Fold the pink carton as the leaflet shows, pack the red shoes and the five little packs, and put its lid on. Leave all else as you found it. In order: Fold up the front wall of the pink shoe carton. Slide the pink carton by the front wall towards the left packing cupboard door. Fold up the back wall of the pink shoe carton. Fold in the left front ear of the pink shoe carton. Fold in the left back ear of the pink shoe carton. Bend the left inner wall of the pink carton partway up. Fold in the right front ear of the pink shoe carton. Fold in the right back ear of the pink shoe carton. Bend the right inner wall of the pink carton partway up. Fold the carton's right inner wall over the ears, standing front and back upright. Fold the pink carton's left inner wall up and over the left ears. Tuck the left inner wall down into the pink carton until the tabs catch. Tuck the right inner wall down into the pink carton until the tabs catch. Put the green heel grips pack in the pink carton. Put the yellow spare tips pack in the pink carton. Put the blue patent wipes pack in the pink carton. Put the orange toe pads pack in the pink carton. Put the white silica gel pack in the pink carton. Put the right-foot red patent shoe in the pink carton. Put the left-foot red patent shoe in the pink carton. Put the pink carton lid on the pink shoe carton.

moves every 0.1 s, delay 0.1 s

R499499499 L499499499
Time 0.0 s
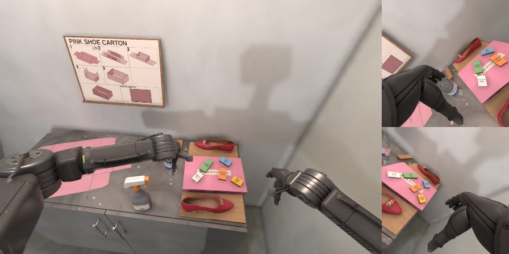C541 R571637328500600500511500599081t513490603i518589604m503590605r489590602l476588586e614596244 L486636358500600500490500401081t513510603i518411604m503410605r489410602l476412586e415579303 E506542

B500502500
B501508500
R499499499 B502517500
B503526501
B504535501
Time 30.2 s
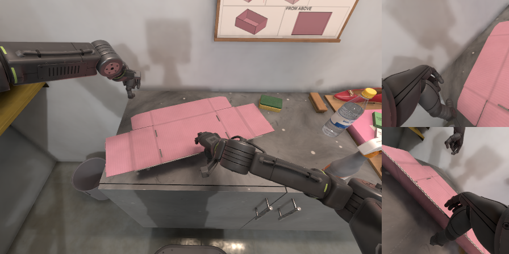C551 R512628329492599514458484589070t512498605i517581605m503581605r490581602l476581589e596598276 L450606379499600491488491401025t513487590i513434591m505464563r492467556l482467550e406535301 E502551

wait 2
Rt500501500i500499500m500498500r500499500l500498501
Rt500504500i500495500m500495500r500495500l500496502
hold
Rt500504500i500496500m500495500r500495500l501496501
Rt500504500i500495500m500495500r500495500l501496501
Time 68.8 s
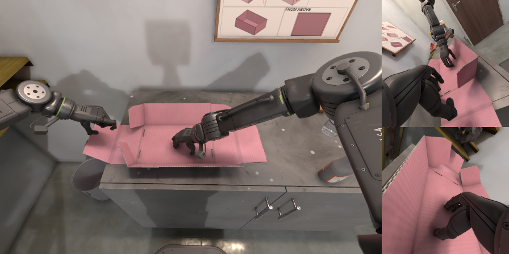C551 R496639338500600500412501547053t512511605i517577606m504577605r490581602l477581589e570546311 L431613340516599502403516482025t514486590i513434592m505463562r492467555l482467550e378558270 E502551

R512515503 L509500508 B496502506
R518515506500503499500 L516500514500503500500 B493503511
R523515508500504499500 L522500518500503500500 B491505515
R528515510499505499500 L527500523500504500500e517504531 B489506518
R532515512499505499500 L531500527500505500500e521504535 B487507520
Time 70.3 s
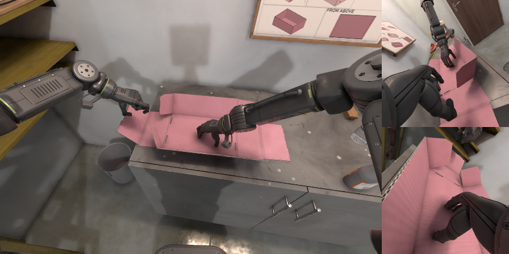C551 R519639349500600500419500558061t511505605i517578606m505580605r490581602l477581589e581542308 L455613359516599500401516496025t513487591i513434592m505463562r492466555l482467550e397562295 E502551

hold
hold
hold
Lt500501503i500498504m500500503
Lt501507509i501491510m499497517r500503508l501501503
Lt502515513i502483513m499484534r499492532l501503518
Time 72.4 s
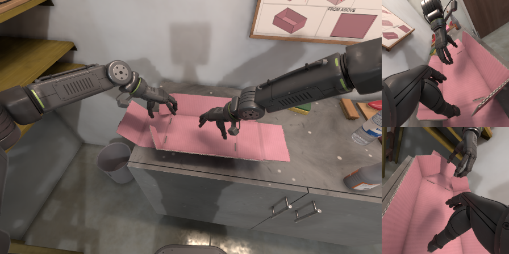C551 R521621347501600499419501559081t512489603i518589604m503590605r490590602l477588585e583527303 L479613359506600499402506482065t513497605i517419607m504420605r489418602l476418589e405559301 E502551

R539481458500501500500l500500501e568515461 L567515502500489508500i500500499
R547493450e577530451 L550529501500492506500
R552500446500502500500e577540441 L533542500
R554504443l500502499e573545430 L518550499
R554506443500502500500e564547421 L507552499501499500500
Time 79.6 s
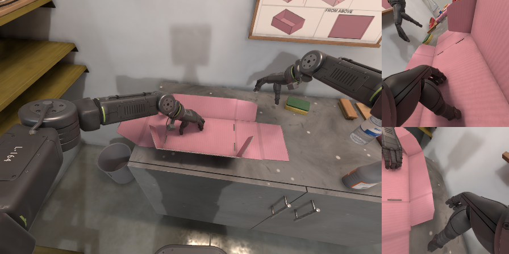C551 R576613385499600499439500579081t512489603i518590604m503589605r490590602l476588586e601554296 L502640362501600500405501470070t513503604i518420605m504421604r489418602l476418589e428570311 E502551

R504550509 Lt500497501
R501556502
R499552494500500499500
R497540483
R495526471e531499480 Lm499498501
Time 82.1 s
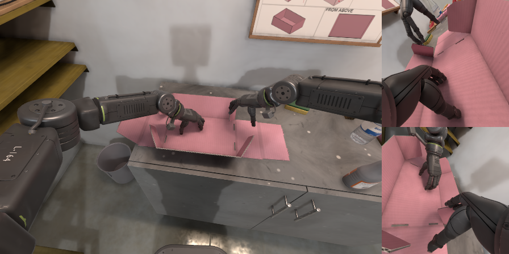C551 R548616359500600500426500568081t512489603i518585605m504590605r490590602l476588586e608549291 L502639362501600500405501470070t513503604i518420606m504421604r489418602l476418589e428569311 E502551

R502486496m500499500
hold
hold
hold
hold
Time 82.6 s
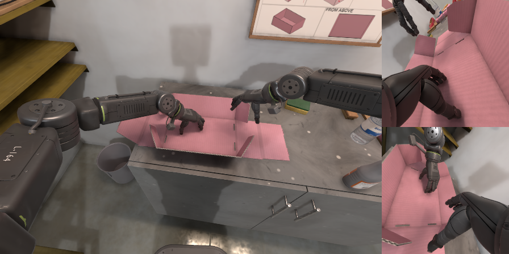C551 R549611357500600500426500568081t512489603i518588604m504590605r490590602l476588586e611546288 L502639362501600500405501470070t513503604i518420606m504421604r489418602l476418589e428569311 E502551

hold
hold
R500502503
R499503504
hold
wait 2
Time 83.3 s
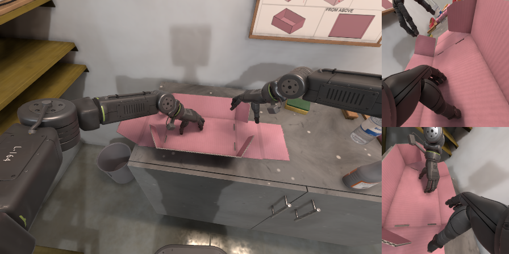C551 R549611358500600500426500568081t512489603i518588604m504590605r490590602l476588586e610546288 L502639362501600500405501470070t513503604i518420606m504421604r489418602l476418589e428569311 E502551

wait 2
Ri498501500m500489500r500496501
Ri497501499m500467492r500476499l501487505
Ri496500499m501452473r501449481l504461502
Ri496500500m501460461r502450459l506446482
Rm502479466r502470459l505459462
Ri499500500r501492471l502483465
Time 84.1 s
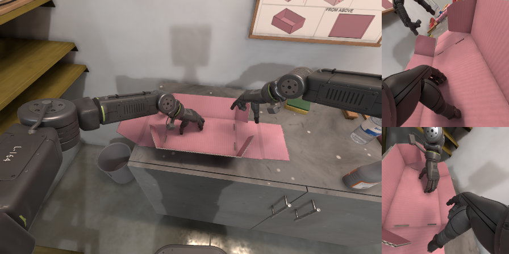C551 R549611358500600500426500568064t512489603i514589604m504542581r490541585l480550588e610546288 L502639362501600500405501470070t513503604i518420606m504421604r489418602l476418589e428569311 E502551

Rm500499493
Rm500500498l500501493
R502501502500499500500t500504501i500492500r500500498
R505501501500497501500t500509501i500485493
R511501501501494502500t500511496i500483488
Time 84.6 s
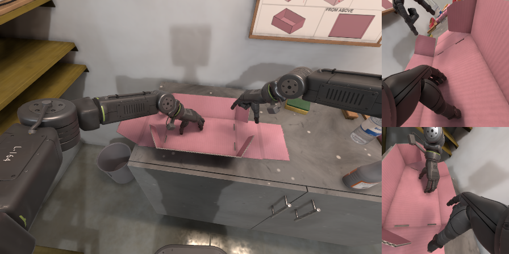C551 R549611358500600500426500567059t513490603i513587604m505537563r491533556l482533551e610546288 L502639362501600500405501470070t513503604i518420606m504421604r489418602l476418589e428569311 E502551

R520501499501489503500t500513490i500488488
R529501498502484504500t500512487i500496494
R537501497502480505500t500510490i500497498e513514484
R541502497503478506500t500504494i500497499
R542502497503477507500t500503498
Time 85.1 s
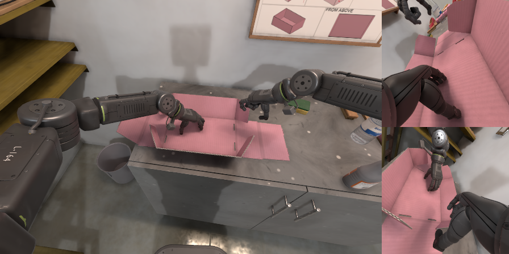C551 R556611357496600501417496556031t513509593i513568592m505537563r491534556l482533551e614550284 L502639362501600500405501470070t513503604i518420606m504421604r489418602l476418589e428569311 E502551

R541505497504476507500t500502499i500499500
R540508498504476506500t500505499i500498499m500500499r500500499l501500499
R540515498503478505500t500502500i500499500m500500499r500501500l501500500
R543526497502484504500m500499500r500501500
R544538497i500501500m500500501r500500501
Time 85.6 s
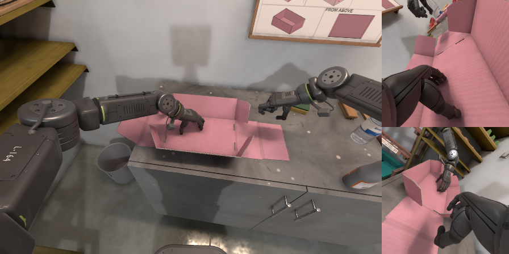C551 R572613355487599503405487528024t513514590i513565591m505537562r491534555l482533550e616557281 L502639362501600500405501470070t513503604i518420606m504421604r489418602l476418589e428569311 E502551

R543549497i500501500
R538555497e490524506
R531554497e487524509
R523548498r500500499e486522510
R515539500
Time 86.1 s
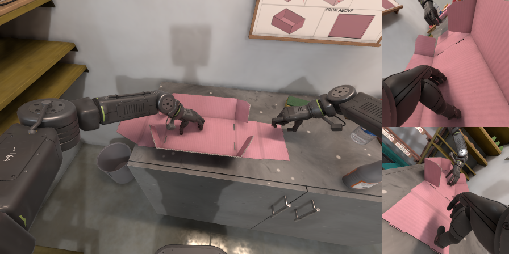C551 R588630354484599503403484520025t513514591i513566591m505537563r492534556l482533551e612566283 L502639362501600500405501470070t513503604i518420606m504421604r489418602l476418589e428569311 E502551

R508531500
R504524501
R501518501
R501512501
hold
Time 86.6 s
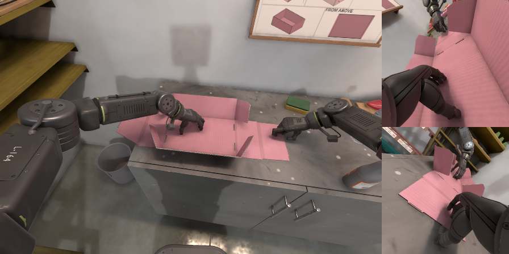C551 R592642353484599503403484520025t513513591i513566591m505537563r492534555l482533550e608572286 L502640362501600500405501470070t513503604i518420606m504421604r489418602l476418589e428569311 E502551

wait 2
R499504502t501499501
Rt501498501
hold
R498503501
R496502502
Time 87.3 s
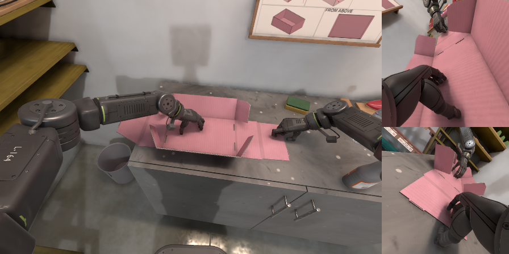C551 R592643353485599503403485520025t513514590i513566591m505537563r492534555l482533550e607573286 L502640362501600500405501470070t513503604i518420606m504421604r489418602l476418589e428569312 E502551

R493500502
R491500503
R491501503
R494501502
hold
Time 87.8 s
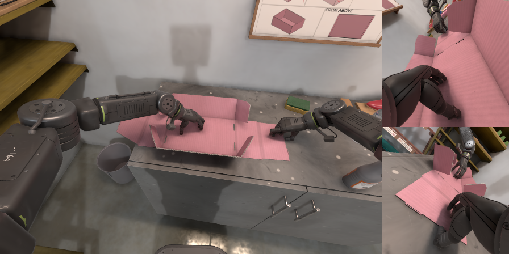C551 R589643353485599503403485520026t514512591i513566591m505537563r492534555l482533550e608572286 L502640362501600500405501470070t513503604i518420606m504421604r489418602l476418589e428569311 E502551

hold
hold
R496501502t500501500
R494501502
hold
R495502502
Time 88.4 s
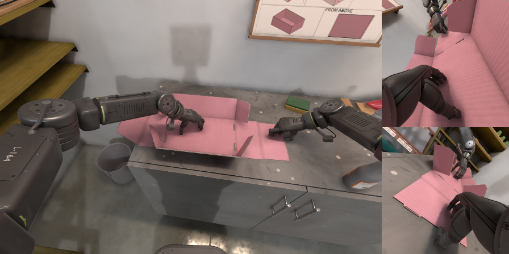C551 R588642353485599503403485520027t513511591i513566591m505537563r492534555l482533550e608572285 L502640362501600500405501470070t513503604i518420606m504421604r489418602l476418589e428569311 E502551

Rt500503499
hold
Rt501504499
Rt501505499
hold
Rt501505498
Rt501506498
R495500502t502506498
R493498502t502506498
R492495502
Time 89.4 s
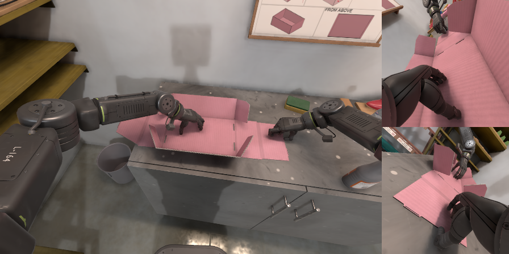C551 R588642353485599503403485520027t513512591i513566591m505537563r492534555l482533550e608572285 L501640362501600501405501470070t513503604i518421606m504422604r489418602l476418589e427569311 E502551

R491492502
R490489502t502507497
R489486503t503507496
R486482503t503508496
R483479503t503509495
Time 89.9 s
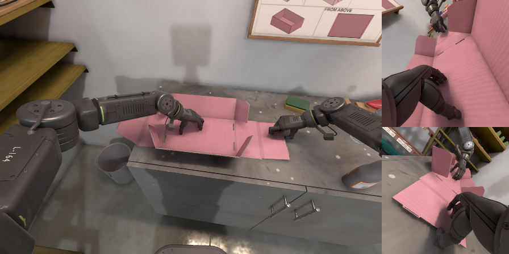C551 R587639354485599503403485520028t513511592i513566591m505537563r492534555l482533550e609570284 L501640362501600501405501470070t513504604i518421606m504422604r489418602l476418589e427570311 E502551

R478477503e507486497
R473477504t503509494e505486499
R466479505t503510494e503487500
R461481505t503510494e501490502
R457485506e498493506
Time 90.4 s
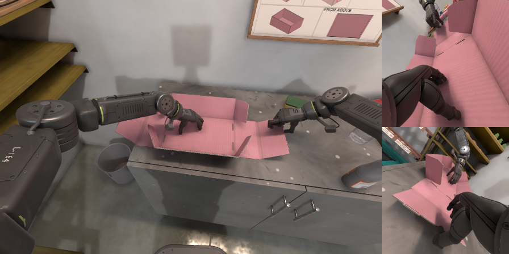C551 R583630355486599503403486520025t516513590i513566591m505537563r492534555l482533550e612565283 L501640363501600501405502470069t512504604i517423606m503422605r489418602l476418589e426570311 E502551

R454492507 L498518499
R457499507t501500499 L498519499
R464495507t500497501
R471498505t499495502
R475500505t499495502 L498518498
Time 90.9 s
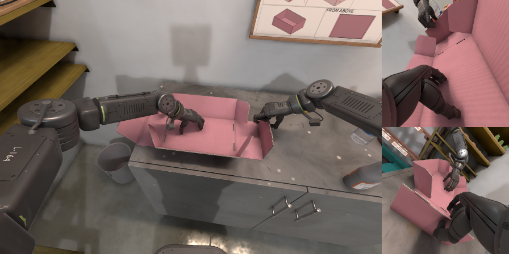C551 R568625356485599503403485520018t518520587i513566591m505537563r492534555l482533550e611562285 L502640362501600500405501470069t513503604i518422606m504420605r489418602l476418589e428569311 E502551

R483502504t498495501
R492502503t498496501
R504499501t499496501
R513495499
R520489499
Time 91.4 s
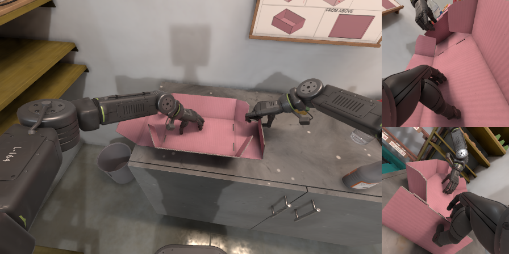C551 R562624357485599503403485520025t516514590i513566591m505537563r492534555l482533550e610563287 L502640362501600501405501470069t513503604i517422606m503421605r489418602l476418589e428569311 E502551

R521483499t500499500
R517475499e509486493
R512471500e508483494
R507476501
hold
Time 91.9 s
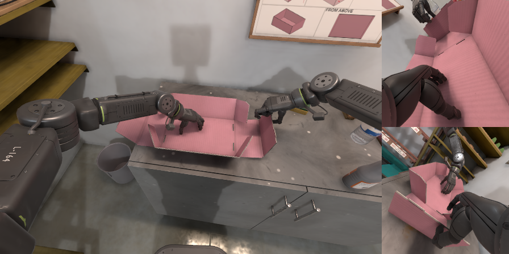C551 R569617356485599503403485520027t516512590i513566591m505537563r492534555l482533550e613559284 L502639362501600501405501470069t512503604i517423606m503421605r489418602l476418589e428569311 E502551

Rt499501500
Rt498501500
Rt498501500
Rt498501500
hold
R497501503500499500500 L496518498 B500500498
R494501504500498500500 L492518498498499503500 B500500495
